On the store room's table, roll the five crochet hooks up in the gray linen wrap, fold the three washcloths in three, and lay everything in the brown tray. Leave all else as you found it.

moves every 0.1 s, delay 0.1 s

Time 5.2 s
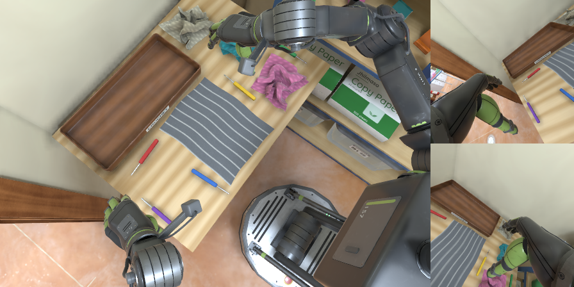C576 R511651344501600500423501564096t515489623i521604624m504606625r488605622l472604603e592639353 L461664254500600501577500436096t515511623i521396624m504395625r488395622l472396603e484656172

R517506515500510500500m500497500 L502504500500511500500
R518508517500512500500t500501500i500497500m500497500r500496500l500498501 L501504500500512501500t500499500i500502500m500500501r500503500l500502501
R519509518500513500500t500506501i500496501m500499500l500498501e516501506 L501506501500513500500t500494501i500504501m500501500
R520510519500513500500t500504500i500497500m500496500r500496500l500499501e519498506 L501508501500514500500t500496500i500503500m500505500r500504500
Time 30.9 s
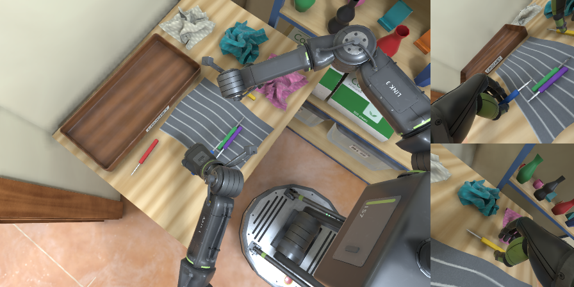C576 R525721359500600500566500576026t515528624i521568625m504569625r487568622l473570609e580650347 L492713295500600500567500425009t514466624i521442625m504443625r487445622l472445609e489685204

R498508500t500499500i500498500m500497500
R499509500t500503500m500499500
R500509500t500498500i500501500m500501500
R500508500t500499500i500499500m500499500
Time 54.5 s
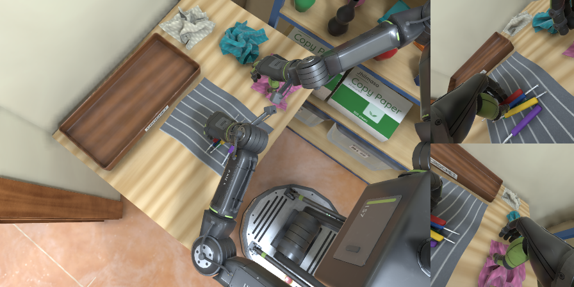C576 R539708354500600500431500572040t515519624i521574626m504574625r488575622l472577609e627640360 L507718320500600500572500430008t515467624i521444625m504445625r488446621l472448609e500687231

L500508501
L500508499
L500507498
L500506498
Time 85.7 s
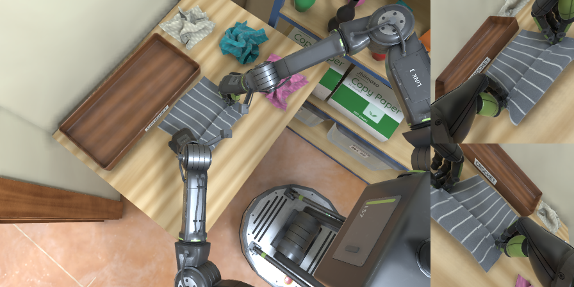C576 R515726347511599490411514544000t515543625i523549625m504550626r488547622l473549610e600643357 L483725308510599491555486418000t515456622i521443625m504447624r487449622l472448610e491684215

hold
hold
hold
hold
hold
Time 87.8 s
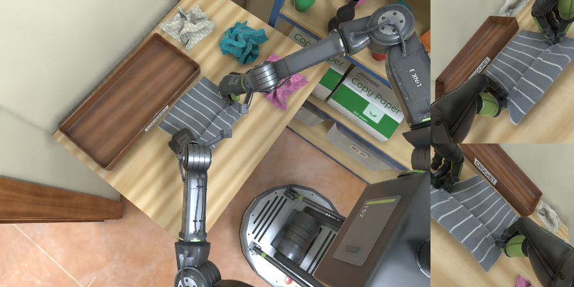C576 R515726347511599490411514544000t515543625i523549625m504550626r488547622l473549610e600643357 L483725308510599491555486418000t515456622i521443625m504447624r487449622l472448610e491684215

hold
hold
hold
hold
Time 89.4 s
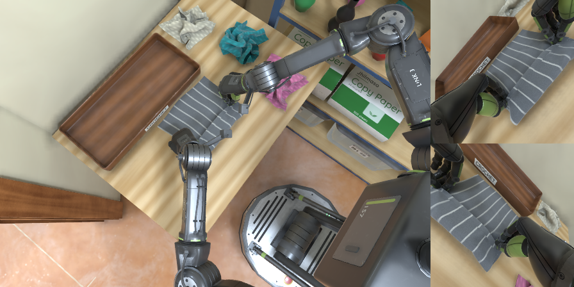C576 R515726347511599490411514544000t515543625i523549625m504550626r488547622l473549610e600643357 L483725308510599491555486418000t515456622i521443625m504447624r487449622l472448610e491684215

hold
hold
hold
hold
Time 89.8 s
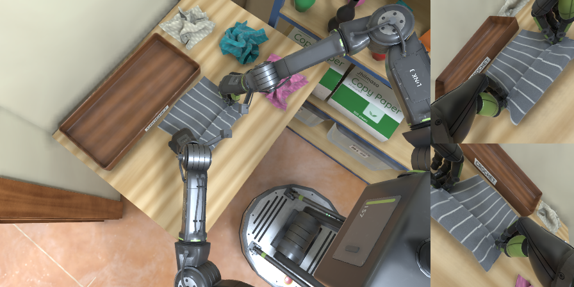C576 R515726347511599490411514544000t515543625i523549625m504550626r488547622l473549610e600643357 L483725308510599491555486418000t515456622i521443625m504447624r487449622l472448610e491684215

hold
hold
hold
hold
hold
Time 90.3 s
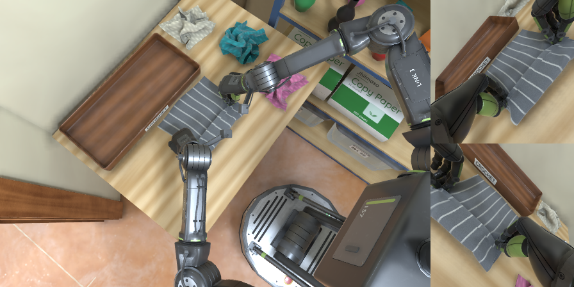C576 R515726347511599490411514544000t515543625i523549625m504550626r488547622l473549610e600643357 L483725308510599491555486418000t515456622i521443625m504447624r487449622l472448610e491684215

hold
hold
hold
hold
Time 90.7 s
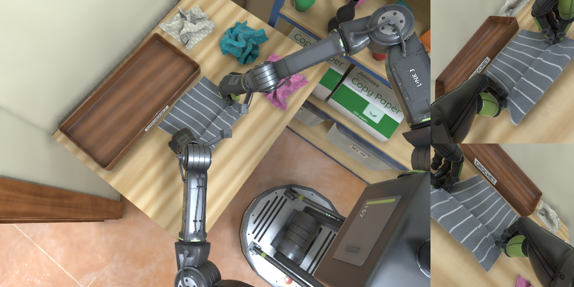C576 R515726347511599490411514544000t515543625i523549625m504550626r488547622l473549610e600643357 L483725308510599491555486418000t515456622i521443625m504447624r487449622l472448610e491684215

hold
hold
hold
hold
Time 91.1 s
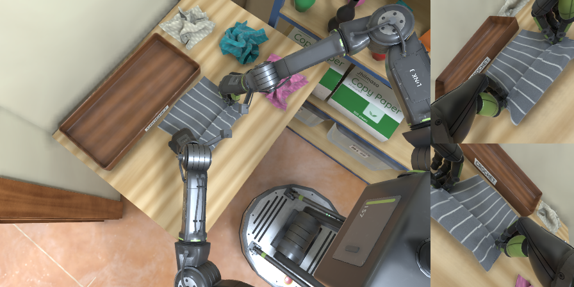C576 R515726347511599490411514544000t515543625i523549625m504550626r488547622l473549610e600643357 L483725308510599491555486418000t515456622i521443625m504447624r487449622l472448610e491684215

hold
hold
hold
hold
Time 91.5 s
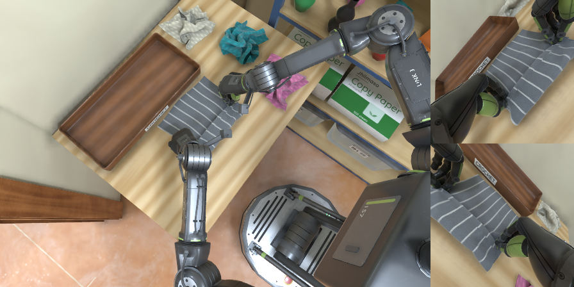C576 R515726347511599490411514544000t515543625i523549625m504550626r488547622l473549610e600643357 L483725308510599491555486418000t515456622i521443625m504447624r487449622l472448610e491684215

hold
hold
hold
hold
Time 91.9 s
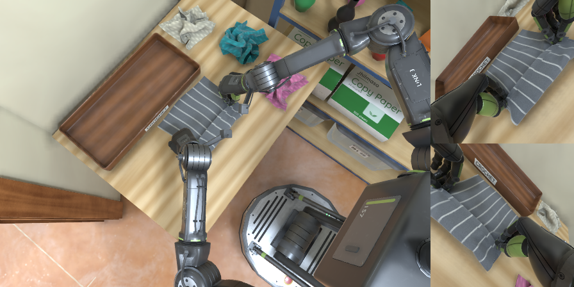C576 R515726347511599490411514544000t515543625i523549625m504550626r488547622l473549610e600643357 L483725308510599491555486418000t515456622i521443625m504447624r487449622l472448610e491684215

hold
hold
hold
hold
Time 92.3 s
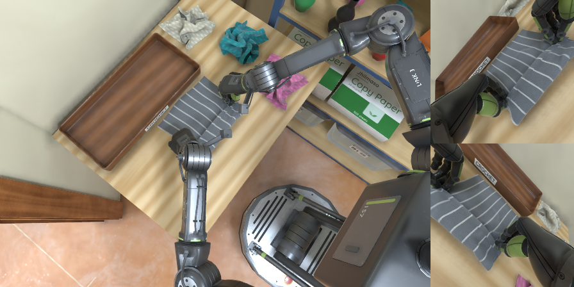C576 R515726347511599490411514544000t515543625i523549625m504550626r488547622l473549610e600643357 L483725308510599491555486418000t515456622i521443625m504447624r487449622l472448610e491684215

hold
hold
hold
hold
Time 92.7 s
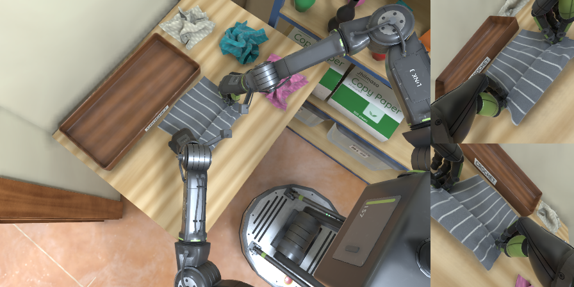C576 R515726347511599490411514544000t515543625i523549625m504550626r488547622l473549610e600643357 L483725308510599491555486418000t515456622i521443625m504447624r487449622l472448610e491684215

hold
hold
hold
hold
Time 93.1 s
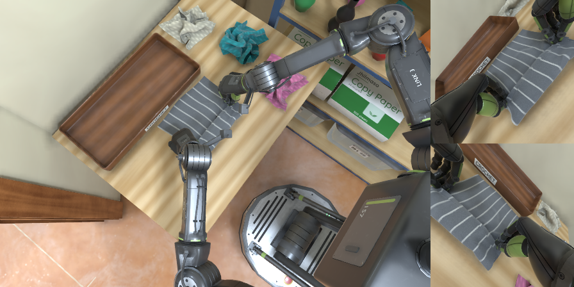C576 R515726347511599490411514544000t515543625i523549625m504550626r488547622l473549610e600643357 L483725308510599491555486418000t515456622i521443625m504447624r487449622l472448610e491684215

hold
hold
hold
hold
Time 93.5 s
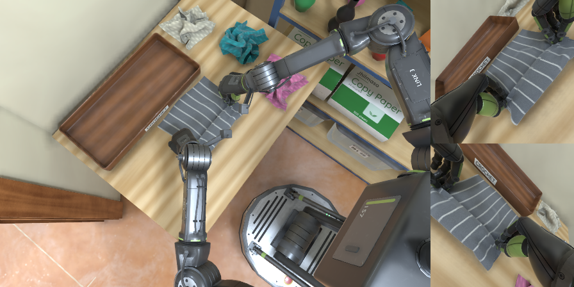C576 R515726347511599490411514544000t515543625i523549625m504550626r488547622l473549610e600643357 L483725308510599491555486418000t515456622i521443625m504447624r487449622l472448610e491684215

hold
hold
R500499500t501513495i497493497m500495497r500502500l499501500 L499499500t501494498i500507498r500499500l500499500
R499499501t501506497i498498499m500499498r500505500l500504500 L498498501t501503500i500502499m500496501r500494500l500494500
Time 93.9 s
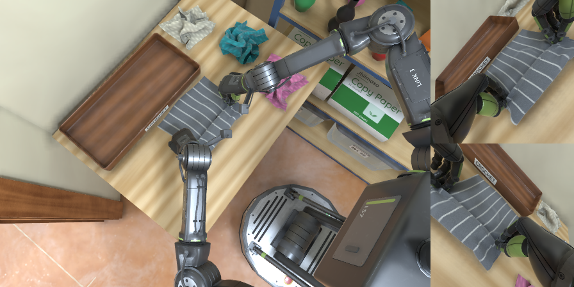C576 R515726347511599490411514544000t515543625i523549625m504550626r488547622l473549610e600643357 L483725308510599491555486418000t515456622i521443625m504447624r487449622l472448610e491684215

R497498501t500491499i498511500m500511499r500512501l499512500 L498497502t500511502i500496500m500492501r500489500l500492500
R496496501t501495500i500506500m501505499r500508500l500506500 L498496503t500512502i500495500m500492501r500491500l500490500
R497492501t501484500i500516501m501515499r500511500l500511500 L499493502t500514502i500491501m500492501r500491500
R498490500t500489500i500510500m500509500r500509499 L499490501t500508501l500492500
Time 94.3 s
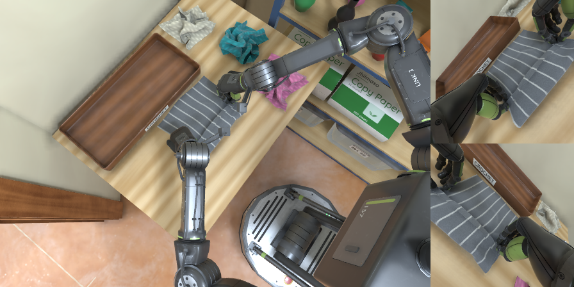C576 R514726348511599490411514544004t515538624i521556625m504557625r488556622l472557610e599643356 L482725309511599491555486418011t515465624i521440625m504439625r487439621l472439610e491684216

R499492499t500492500m500507500r500508500 Lt500504500i500497500
Rt500498500l500505500
L500499499
hold
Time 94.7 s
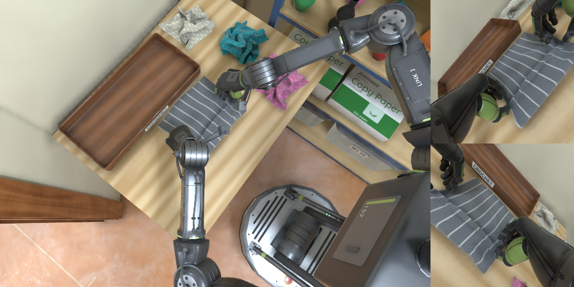C576 R513723348511599490411514544022t515528624i521565625m504565625r488565622l472565610e600642356 L482723309510599491555486418021t515471624i521435625m504435626r487435621l472432610e491683217

hold
hold
R500494500t500499500i500501500m500501500r500501500l500501499 L500494500t500501500i500499500m500499500r500499500
R498490501t500498500i500502500m500502500r500503500l500503499 L498489501t500503500i500497500m500497500r500497500l500498500
R495487503l500503500 L494487503
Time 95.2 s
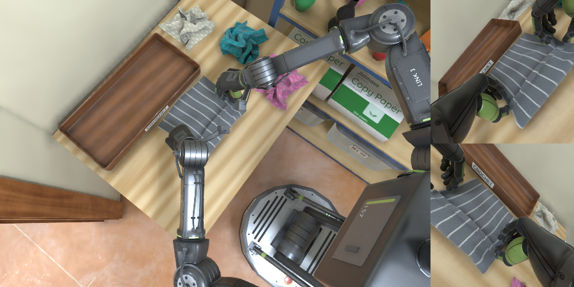C576 R513722349511599491411514544022t515528624i521566625m504566625r488566622l472567609e600642356 L481721310510599491555487418022t515471624i521435625m504435626r487434621l472432610e491682217

R493488505t500497500i500503500m500503500r500503500l500504500 L491488506t500504500i500496500m500496500r500496500l500496500
R489491509501502502500r500502500 L488492509502497501500m500498500
R486496511503504504500t500497500i500503500m500503500r500502500l500502500 L485496511503494503500t500502500m500498500
R485499512504506505500 L484499512505491505500i500499500r500499500
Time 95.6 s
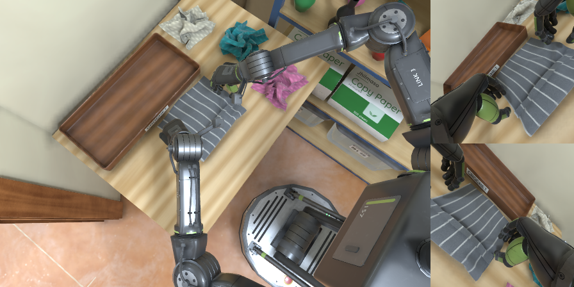C576 R508718353508599492412511546029t515525624i521569625m504569625r488569622l472572609e597641355 L476718314509599493559489420030t515475624i521431625m504431626r487430622l472428610e491679221

R484499511504507506500r500502500l500501500 L484499512506489506500t500501500i500499500m500499500r500499500l501499500
R485499510504507507500r500501500 L485500511506489505500
R487499509504507507500 L486499510506489505500
R490499507504506506500 L489499508505490505500
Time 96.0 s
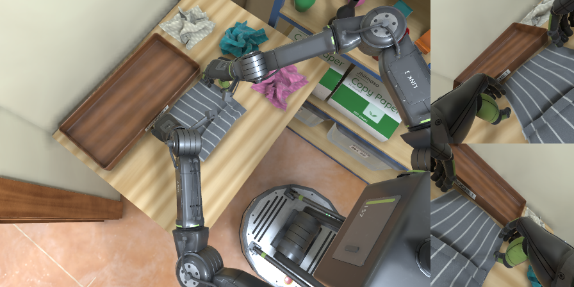C576 R502719357500600497416501554031t515524624i521570625m504570625r488571622l472572609e595642354 L469718319503600501570499429031t515476624i521430625m504430626r487429622l473427610e492680224

R492499505503505505500 L492500506504493504500e502498505
R496499503 L496500503503496502500
hold
R500498499
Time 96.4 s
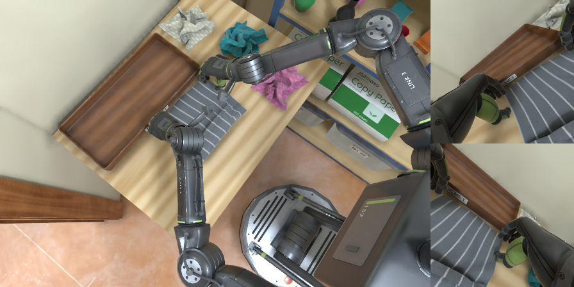C576 R498719360494600500419495559031t515524624i521570625m504570625r488571622l472573609e593644354 L466718322498600506576505435032t515476624i521430625m504430626r487429622l473427610e493680225

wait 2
R500500500 L500500500
R499502501500500501500t500501500 L499501502
R498504502t500500501 L499502504500499500500
R497504503t500500501 L498503505
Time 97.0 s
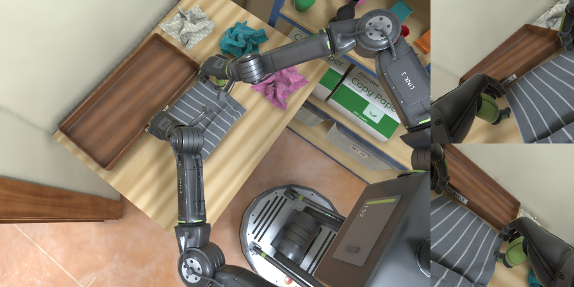C576 R498720360493600500419495559031t515524624i521570625m504570625r488571622l472573609e593645354 L466719322499600506576505435032t515476624i521430625m504430626r487429622l473427610e494680227

R497505503t500499500 L498504505501499500500
R498506502499500501500 L498505504
R498506502 L498506504
R499507502 L498507503
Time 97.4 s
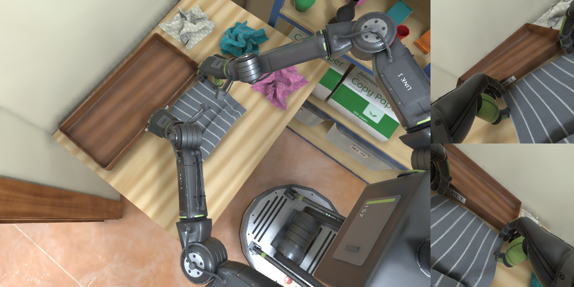C576 R496722362492600499419495559032t515523624i521570625m504570625r488571622l472573609e591647353 L465721325499600507577505436032t515476624i521430625m504430626r487429622l473427610e495680229

R499508501 L499508502
R499508501 L499508502
R499506500 L499507501
R499506500 L499507500500500499500
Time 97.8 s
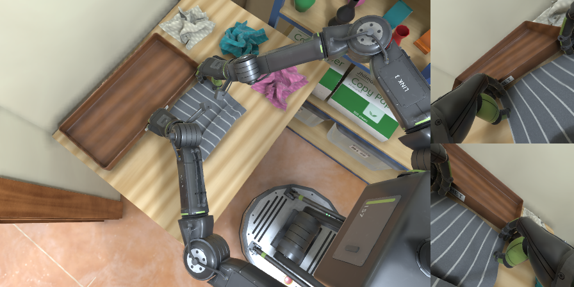C576 R496726363492600499419495559032t515523624i521570625m504570625r488571622l472573609e590649353 L464724326498600507577506437031t515476624i521430625m504431625r487429622l473427610e497681231

R499505500 L500506500
R500504499 L500505500
Rt500501500 L500504499m500499500
hold
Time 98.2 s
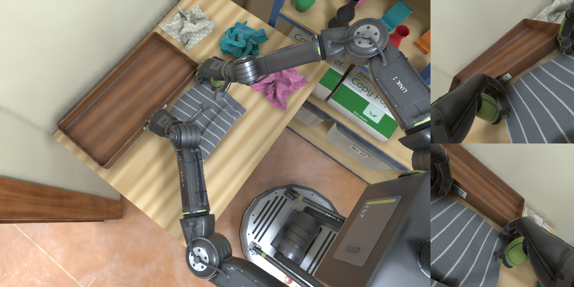C576 R495728363492600499420494559032t515523624i521570625m504570625r488571622l472573609e590650353 L464726327499600507577506437031t515476624i521430625m504431625r487429622l473427610e497682231

Lm501498500
hold
Rt501500500 Lt500500501
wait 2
Lm500499499
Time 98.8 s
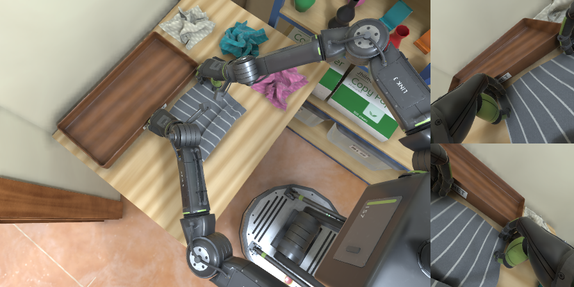C576 R496728363492600499420495559032t515523624i521570625m504570625r488571622l472573609e590650353 L464726327499600507577505437032t515476625i521430625m505430625r487429622l473427610e498681232

Lm499499499
Lt500501500
Rt501501501 Lm499499500
hold
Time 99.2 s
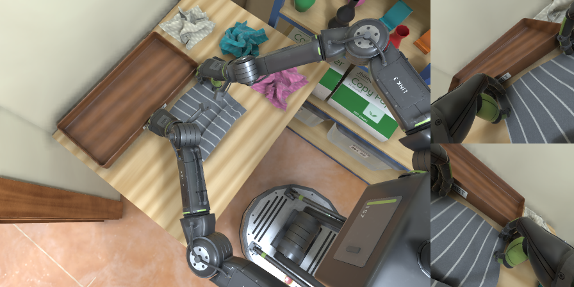C576 R495728363492600499420495559032t515523624i521570625m504570625r488571622l472573609e590650353 L464726327499600507577505436032t515476625i521430625m504430624r487429622l473427610e498681232

Lm500500501
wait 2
R501504499500500499500t501503499r500496500l500496500 Lt500499500r500504500l500504500
R501504499499500498500t501507499i500499500m500499500r500495500l500495500 L500503498t500495499i500503500m500501500r500506500l500506500
Rt500504499i500496500m500496500 Lt501490498i500505499m500502499
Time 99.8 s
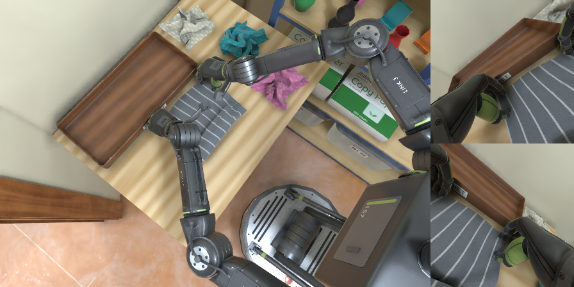C576 R496728363493600498419496559031t515524624i521570625m504570625r488569622l472571609e589650352 L464726327500600507577505436032t515476624i521430625m504429625r487431622l473429610e498681232

R501503499t500504500m500495500r500496500l501496500 L500503498t501490498i500505499m500502499
R501503498501500501500t500503500i500496500m500495500 Lt501488497i500506498m500503499
Ri500496500m500495500r500496500l500496500 L501502499501500501500t500495499i500503500r500501500l500501500
R502503499t500503500i500496500m500495500 L501501499t500493499i500503500m500503500
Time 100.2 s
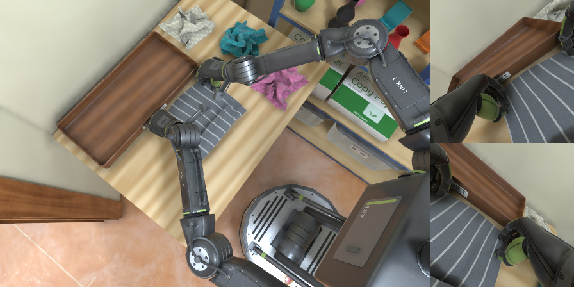C576 R496728363493600498419496559022t514529624i521566625m504565625r488564622l473566609e589650352 L464727327499600507577505436016t516465622i521436624m504432624r487435622l473433610e498682232

Rt501503500i500496500m500495500r500496500l500496500 Lt500495499i500503500m500503500r500502500l500502500
R502503499501500501500t500503500i500496500m500496500 Lt501495499m500503500r500503500l500502500
Rt500504500i500496500m500496500r500496500l500496500 L501500498501500501500t500496499i500504499m500503500r500503500l500503500
R502503499501500501500i500496500m500497500 Lt500497499m500503500r500503500l500503500
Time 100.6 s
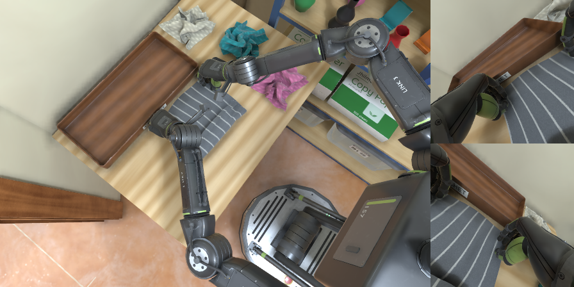C576 R496728362493600498419495559013t515531624i521560625m504559625r488560622l472561609e590650353 L464727327498600508577507437006t516459621i521440624m504436624r487438622l473436610e497683230

Rt500504500i500496500m500495500r500494500l500495500 L501500498
R502503499501500501500t500504500i500496500m500495500r500494500l500495500 Lt500498500i500502500m500502500r500502500l500502500
Ri500495500m500495500r500494500l500495500 L501500499501500501500
Rt500504500i500495500m500495500r500494500l500495500 Lt500498500
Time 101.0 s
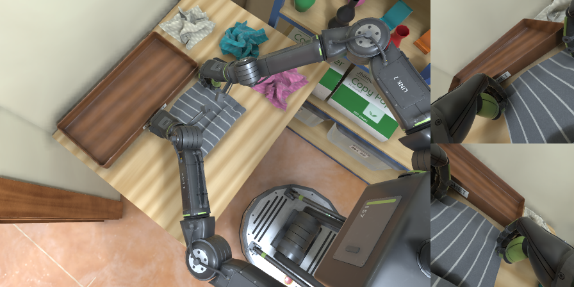C576 R496728362491600499419493559003t515536624i521555625m504553625r487553622l472555609e591650353 L464727327497600509577508437001t516457621i521443624m504439624r487441622l473439610e497683230

Rt500503500i500495500m500495500r500494500l500495500 Lt500498500i500502500m500502501r500502500l500502500
Rt500504501i500495500m500495500l501495500 Lt500498500
Rt500504500i500495499 Lt500498499i500502499m500502500r500502500l500502500
Rt500504500i500495499 Lt500497499i500503499m500502500r500502500l500502500
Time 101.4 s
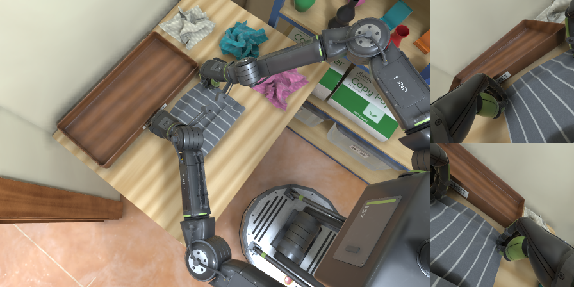C576 R496728362491600499419493559000t515539625i521550626m504548626r487547622l472550609e591650353 L465727327497599510577509437000t516456621i521444624m504441624r487442622l473440610e497683229

Rt500507500l500499500 Lr500502500
Rt500505500i499499500
Rt500509497i499496499m500497499
Rt501515494i499492497m500495498 Lt500497499i499503499l500501500
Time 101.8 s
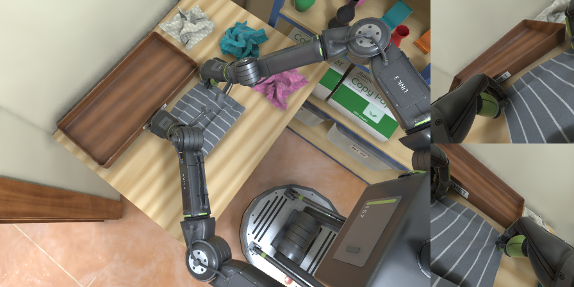C576 R496727362491600499419493559000t515540626i521550625m504548626r487547622l472549609e591650353 L465727326497599510577509437000t516455621i521444624m504442624r487444622l473442610e497683230

Rt501518493i499490496m501494497
Lm500501500
Rt502517494 Lr500501500
Li500504499
hold
